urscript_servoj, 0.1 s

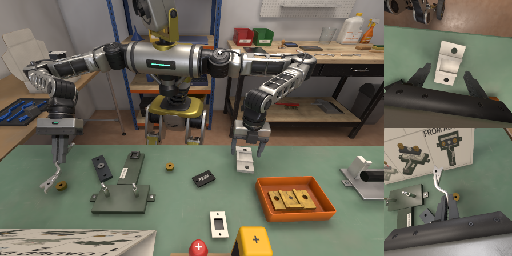R joints 75 59 -74 122 -127 71 54, 501 -201 968, 63 12 -76, 20 -98 0, 5. L joints 61 94 -67 132 -93 84 -138, 291 357 904, 0 0 -100, -5 100 0, 80. Torso joints 381. Base. Camera 811 259 1384, -78 -15 -60, -19 98 0
servoj([1.3072, 1.0339, -1.2920, 2.1270, -2.2094, 1.2418, 0.9342]) # right
rq_move(244) # right
servoj([1.0652, 1.6337, -1.1716, 2.3010, -1.6233, 1.4697, -2.4157]) # left
rq_move(69) # left
set_torso([0.381])
set_base([0.000, 0.000, 0.0000])

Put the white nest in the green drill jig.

servoj([1.3070, 1.0343, -1.2918, 2.1279, -2.2101, 1.2415, 0.9348]) # right
rq_move(255) # right
servoj([1.0194, 1.6225, -1.2103, 2.2913, -1.6816, 1.4088, -2.4133]) # left
